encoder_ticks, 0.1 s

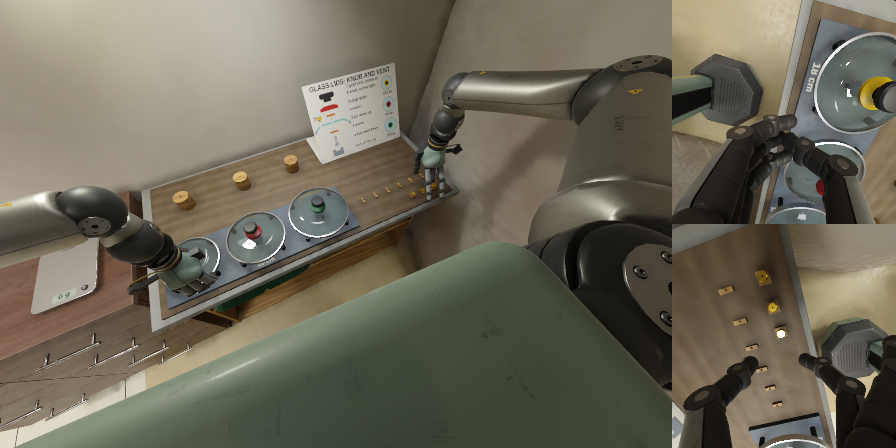R joints 98 63 -124 78 -65 9 -66, 510 -524 125, -1 1 -100, -99 15 1, 46, tips 0 -39 145, 23 102 129, 0 25 147, -23 103 129. L joints 97 49 -114 125 -72 -7 -5, 407 227 156, 0 0 -100, 98 20 0, 0, tips 0 7 140, 23 4 143, 0 -5 146, -23 4 143. Torso joints 824. Base. Camera 115 -27 737, 47 -20 -86, -38 -92 0
3166,2765,636,2935,1308,2156,1300,46,0,-39,145,23,102,129,0,25,147,-23,103,129,3146,2607,752,3466,1230,1967,1994,0,0,7,140,23,4,143,0,-5,146,-23,4,143,824,0,0,2048

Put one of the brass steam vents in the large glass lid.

3115,2762,655,2833,1324,2184,1160,34,0,-28,145,23,102,130,0,22,147,-23,102,129,3146,2606,752,3466,1230,1967,1994,0,0,-1,136,23,5,142,0,3,143,-23,5,142,824,0,0,2048
